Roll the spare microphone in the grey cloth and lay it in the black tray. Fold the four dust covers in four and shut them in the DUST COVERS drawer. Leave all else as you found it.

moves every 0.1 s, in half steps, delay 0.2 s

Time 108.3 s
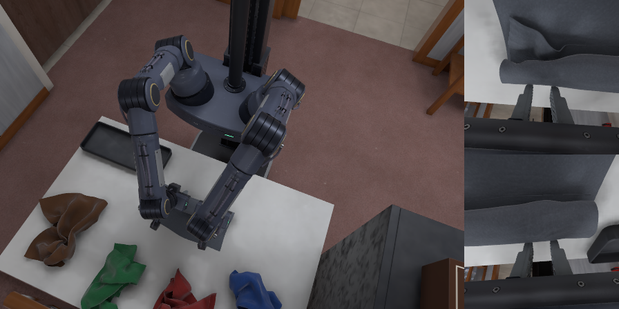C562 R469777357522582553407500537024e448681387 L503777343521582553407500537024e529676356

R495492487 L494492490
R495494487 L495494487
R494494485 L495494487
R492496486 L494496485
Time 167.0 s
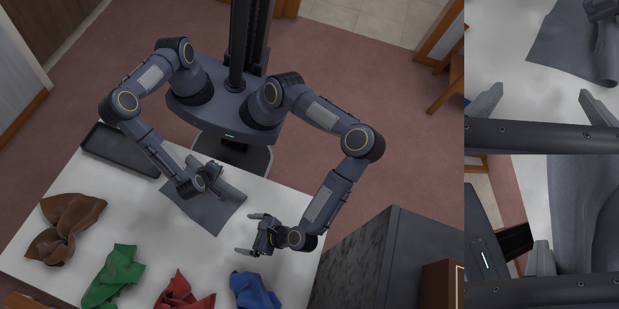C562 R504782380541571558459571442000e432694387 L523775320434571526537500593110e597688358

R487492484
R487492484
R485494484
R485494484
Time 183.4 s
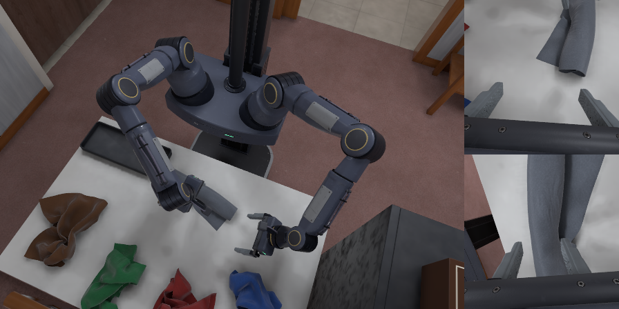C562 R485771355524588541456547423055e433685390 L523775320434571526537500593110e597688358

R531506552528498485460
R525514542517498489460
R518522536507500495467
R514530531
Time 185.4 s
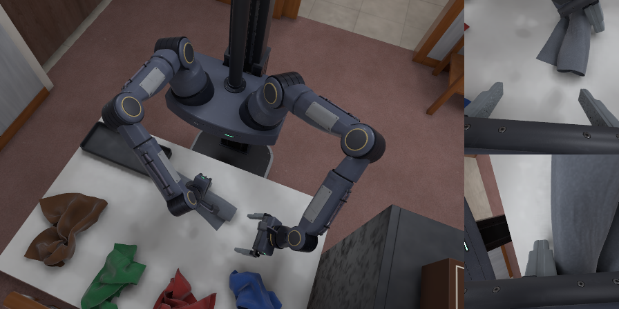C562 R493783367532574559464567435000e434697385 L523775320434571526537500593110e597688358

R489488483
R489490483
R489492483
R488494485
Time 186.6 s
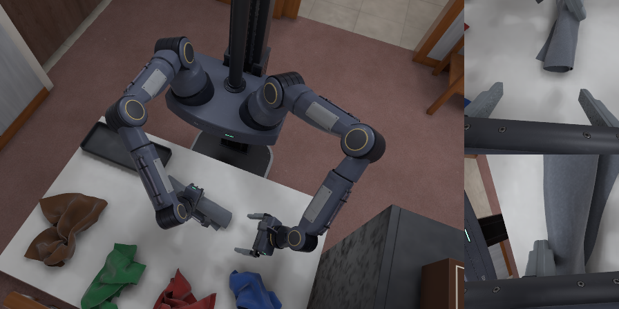C562 R487778355532574559464567435000e436700384 L523775320434571526537500593110e597688358

R490492487
R491494488
R492494490
R492494490
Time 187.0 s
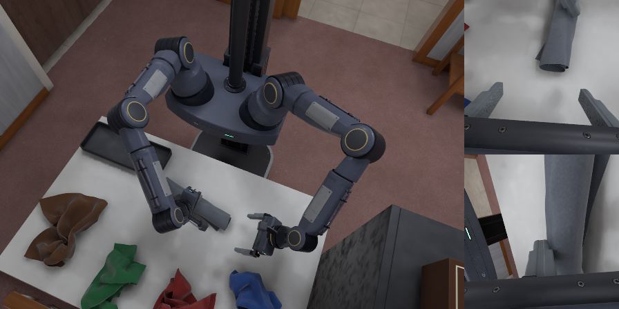C562 R485777352532574558464567435000e437701383 L523775320434571526537500593110e597688358

R492494490
R492494490
R494494490
R493496488
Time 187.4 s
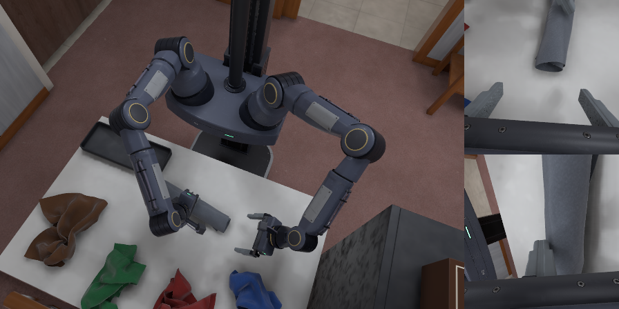C562 R483776349532574559464567435000e438702383 L523775320434571526537500593110e597688358

R491498488
R491498488
R491498488
R491500488
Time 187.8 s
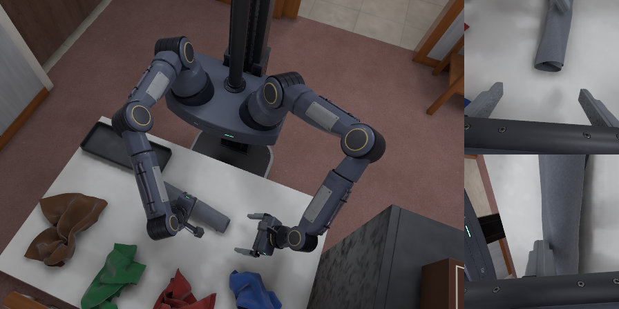C562 R482775346532574559464567435000e440704382 L523775320434571526537500593110e597688358

R492500490
R494498496
R497498499
hold
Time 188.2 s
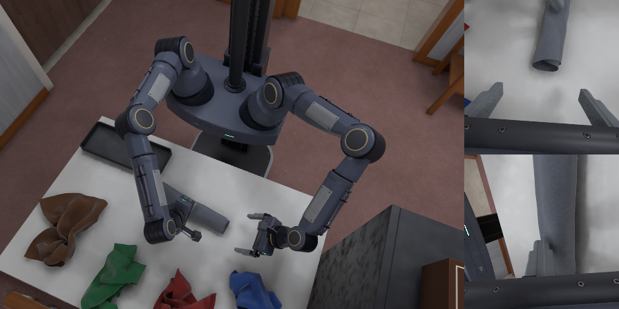C562 R480775344532574558464567435000e442706381 L523775320434571526537500593110e597688358

hold
R493490505490498506516
R489480504480496510533
R486474503475496512500
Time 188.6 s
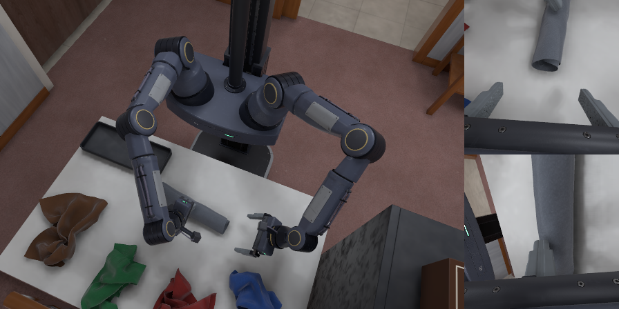C562 R480775344531576557464565433000e441704382 L523775320434571526537500593110e597688358

R488480503475496512540
R493484503475496512540
R494488502475494512540e487454520
R496494501473496513528
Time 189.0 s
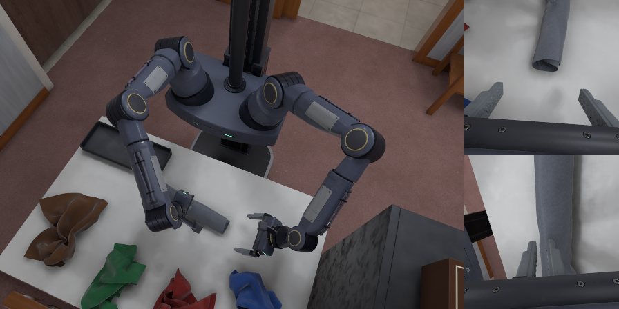C562 R478771344522587543461549422028e437691386 L523775320434571526537500593110e597688358

R496500501473498513520
R497500503471500514500
R499500503471500514507
R501498504471500514500
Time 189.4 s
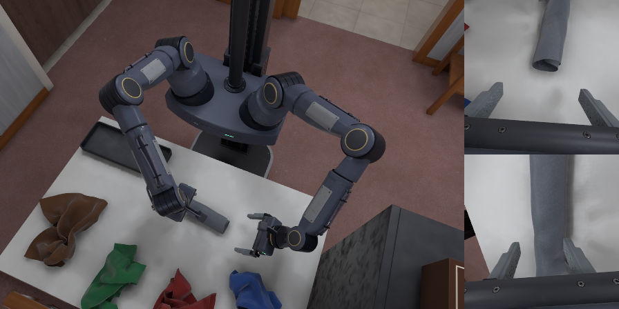C562 R477771344513596526459529414062e435681391 L523775320434571526537500593110e597688358

R500500506471500514506
R500498506471502514500
R500498506470502516506
R503498507470500516500
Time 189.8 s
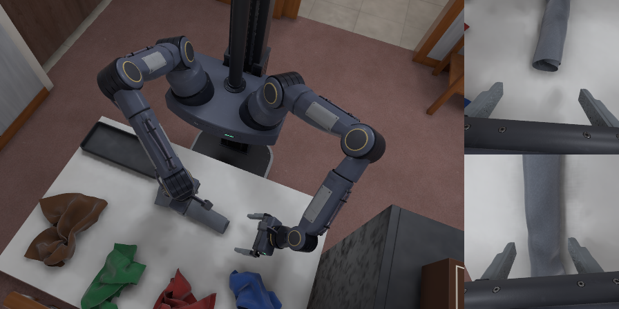C562 R478771344503600506456506410075e437671396 L523775320434571526537500593110e597688358

R503498507473500513500
R500498506483500507500
hold
hold
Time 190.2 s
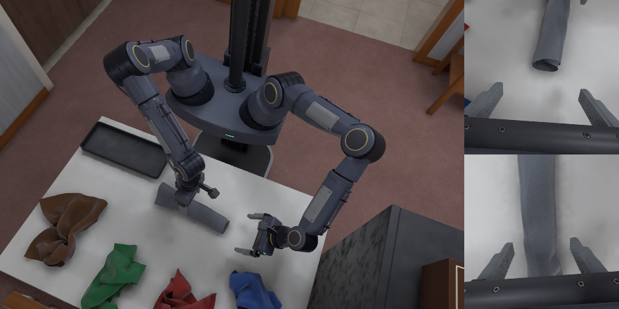C562 R478771345494599487456486411081e443663400 L523775320434571526537500593110e597688358

hold
R499514503
R498528501500502500497
R498536501500504500500
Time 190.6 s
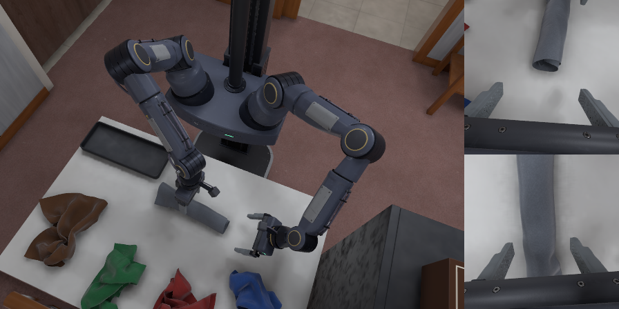C562 R478771345494599487457486411081e443664400 L523775320434571526537500593110e597688358

R500534500
R500532500500502500500
R497528499498502501496
R498528501
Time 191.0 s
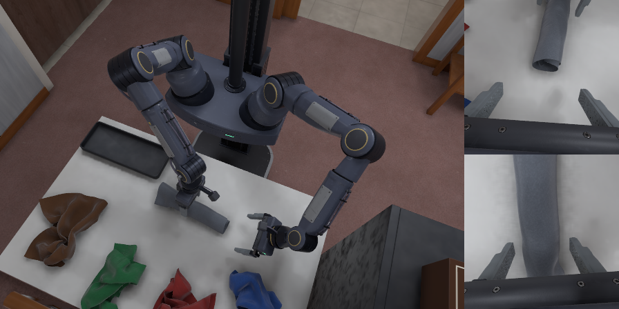C562 R478779345494599488455486412078e445667396 L523775320434571526537500593110e597688358

R498524501500500500489
R498516501
R498508501500500500490
hold
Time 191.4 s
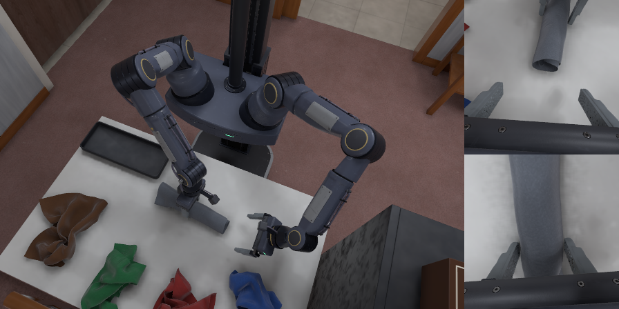C562 R478784344493599488454486412064e446670394 L523775320434571526537500593110e597688358

R499502503500500500490
hold
R498502501499500498490
R499502503497500499490
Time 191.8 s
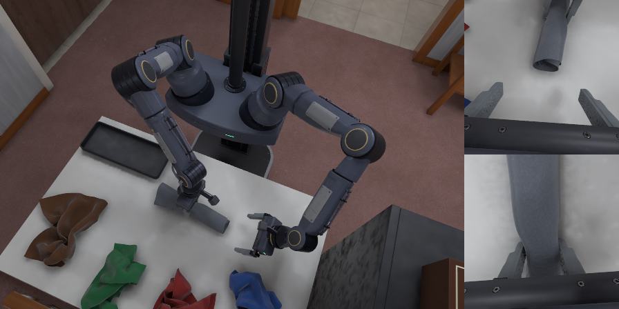C562 R478785344493599488454486412045e446671394 L523775320434571526537500593110e597688358

R499500503498500501490
R499500503500500500490
R499500503500500500490
hold
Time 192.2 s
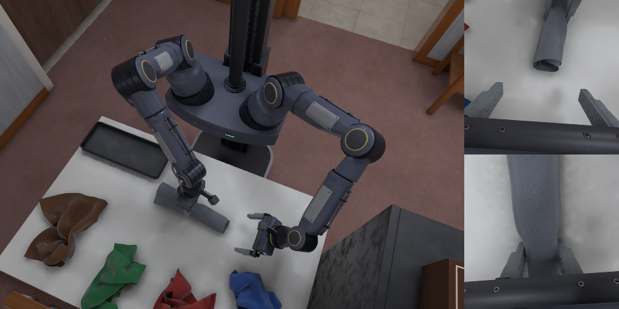C562 R478785344494599487454486412041e446671394 L523775320434571526537500593110e597688358

hold
R499496503502500499500
R499492503
R499486503504500499500
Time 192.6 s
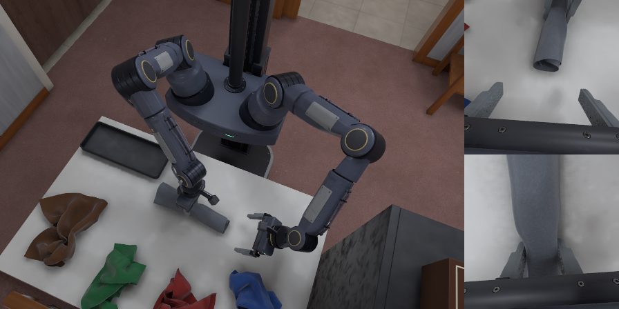C562 R478785344494599488454486412041e446671394 L523775320434571526537500593110e597688358

R501480504
R500476504504500499500
R502472506
R500468506501500497500
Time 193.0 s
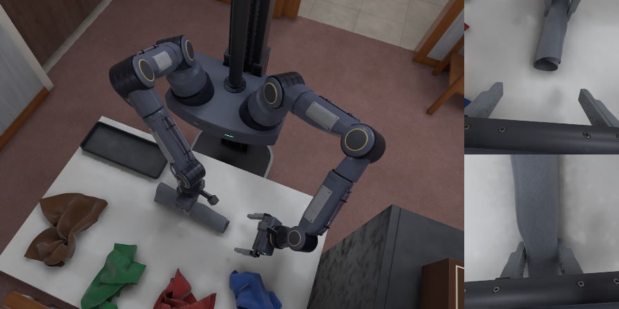C562 R478782345495599490454489412041e444670395 L523775320434571526537500593110e597688358

R502466506501498497500
R500462506504498499500
R503460507
R504454509504498499500
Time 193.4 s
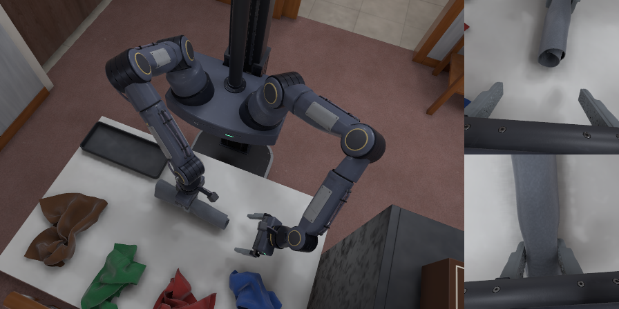C562 R478775345496600492455491411041e442667397 L523775320434571526537500593110e597688358

R504452509
R501466508
Re492502501
hold
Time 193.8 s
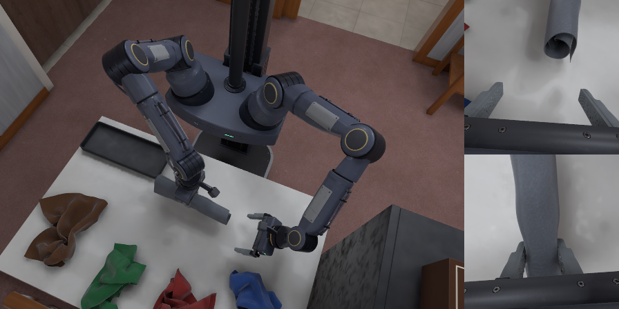C562 R479767347497600493456493411041e441663401 L523775320434571526537500593110e597688358

hold
hold
hold
hold
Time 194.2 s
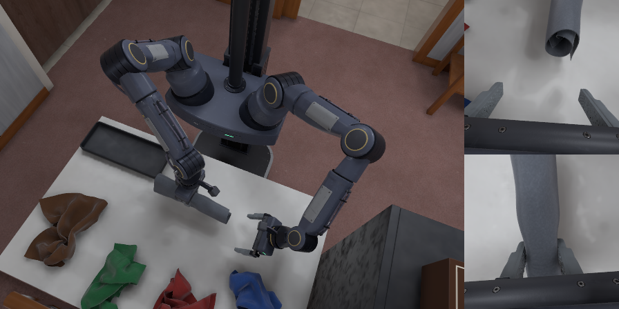C562 R479767347497600494456493411041e440664401 L523775320434571526537500593110e597688358

hold
hold
hold
hold
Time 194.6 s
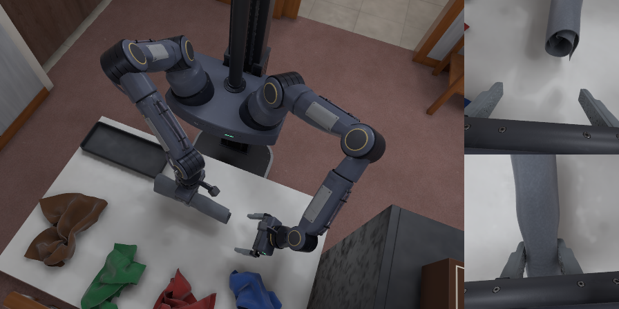C562 R479767347497600493456493411041e440664401 L523775320434571526537500593110e597688358

hold
hold
hold
hold
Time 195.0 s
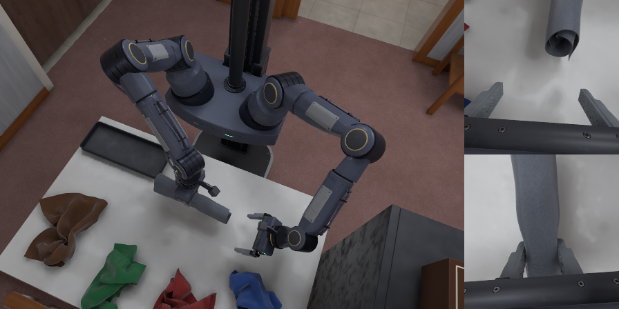C562 R479767347497600493456493411041e440664401 L523775320434571526537500593110e597688358

hold
hold
hold
hold
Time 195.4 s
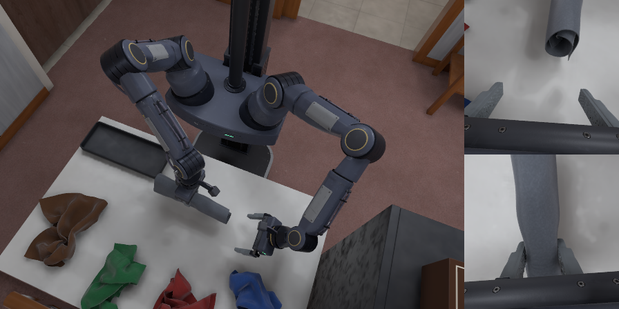C562 R479767347497600493456493411041e440664401 L523775320434571526537500593110e597688358

hold
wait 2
R488484513
R477470524500498500500
R468464532
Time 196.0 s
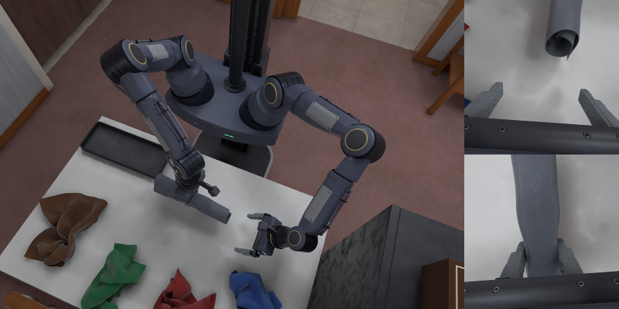C562 R479767347497600494456493411041e440663401 L523775320434571526537500593110e597688358

R466470533500498500500
R462476534500498500500
R458482536500496500500
R452490541
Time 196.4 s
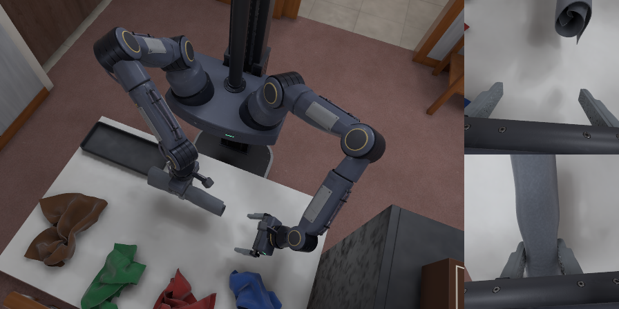C562 R473761353497600493457492410041e434658409 L523775320434571526537500593110e597688358

R449494544
R439498548
R431498553500498500500
R423498556
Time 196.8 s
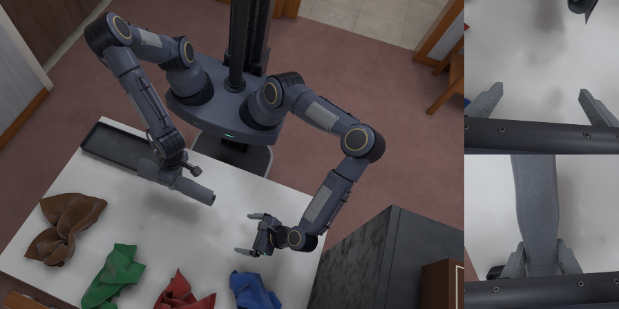C562 R463760361497600493458493409041e428654418 L523775320434571526537500593110e597688358

R421496557500498500500
R418498560
R417498561500498500500
R420498558
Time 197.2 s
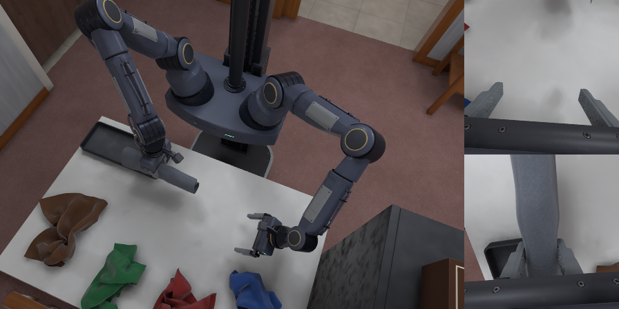C562 R447760372497600493460492409041e421650431 L523775320434571526537500593110e597688358

R421498555501498502500
R427498550
R433498548
R440496543500498500500
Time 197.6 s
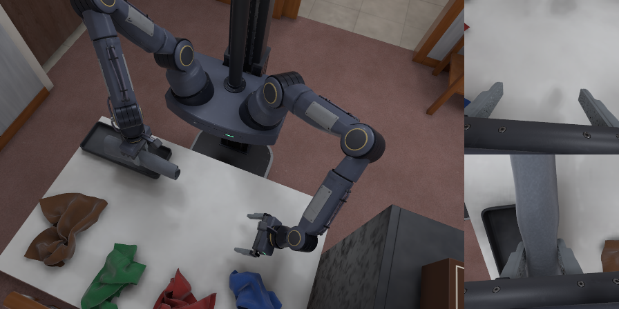C562 R431760383497600493461492408041e418647444 L523775320434571526537500593110e597688358

R447498536
R457504528
R463512525
R464520523
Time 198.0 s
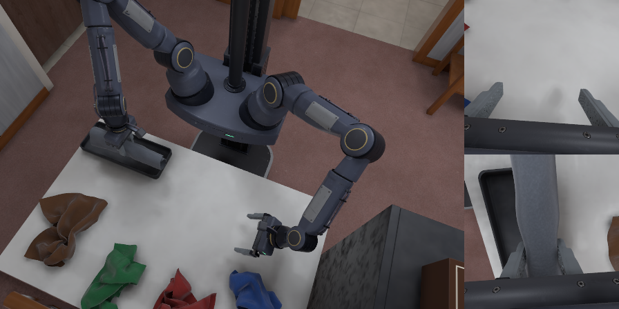C562 R419760391497600493462492408041e417646451 L523775320434571526537500593110e597688358

R469526521
R476528516
R486528514
R494526513504500499500
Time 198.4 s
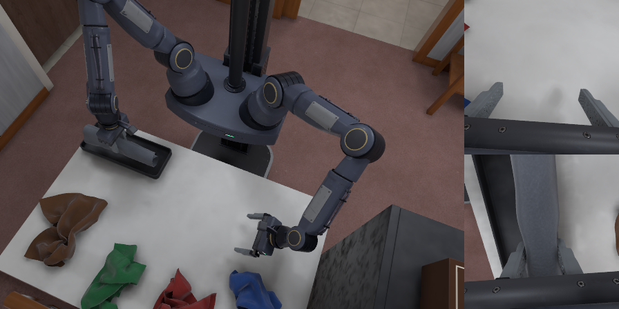C562 R412765395497600493462493408041e414648451 L522775320434571526537500593110e597688358

R501522513507500497500
R503520512509500496500
R504518511509500496500
R507518512509498496500
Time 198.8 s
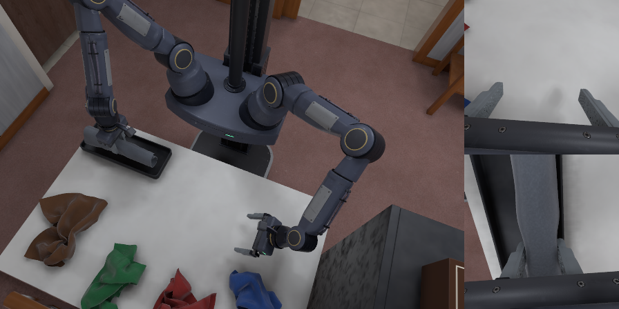C562 R411770397499600496462496408041e412651448 L523775320434571526537500593110e597688358

R507518512509500496500
R505518513507500497500
R505516513507500497500
R505516513509500496500
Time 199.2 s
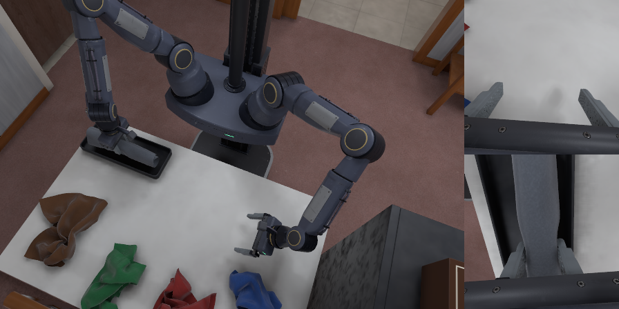C562 R412775399501600503462504408041e409653444 L523775320434571526537500593110e597688358

R504516511511500496500
R504516511511500496500
R504514511509500496500
R503514514509500496500
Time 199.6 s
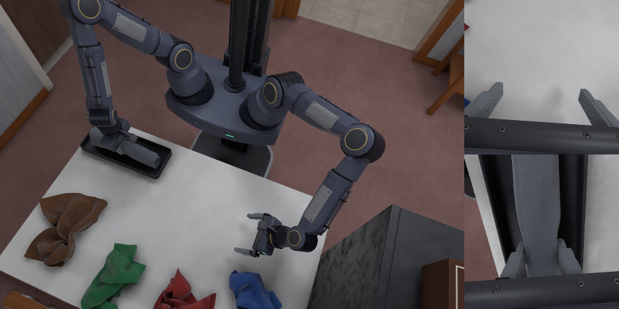C562 R413779402504599510462511408041e407657440 L523775320434571526537500593110e597688358

R504514511509500496500
R504514511509500496500
R504512509509500496500
R503508507
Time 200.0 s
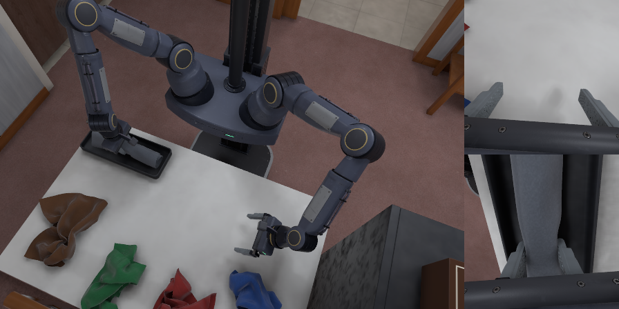C562 R414782404507598517462518409041e405660437 L523775320434571526537500593110e597688358

hold
hold
hold
hold
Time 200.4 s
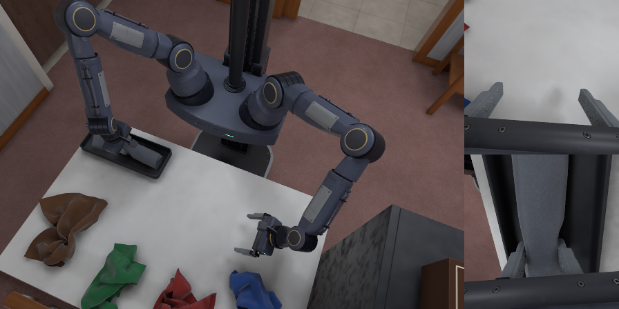C562 R414783404508598520463522410041e404661436 L523775320434571526537500593110e597688358

R501502504498500501500
R501502502494500502500
hold
R501502502498500501504
hold
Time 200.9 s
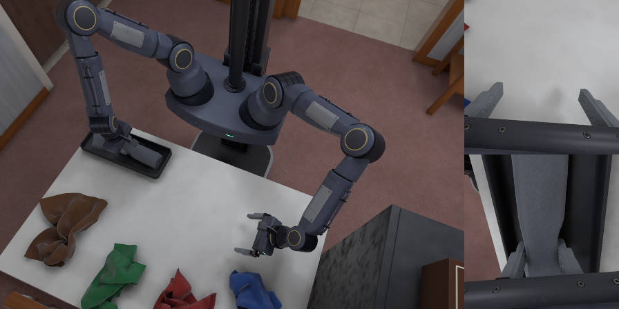C562 R414783404507598518462519409041e405660437 L523775320434571526537500593110e597688358

R501502502500500500514
hold
hold
R498498501
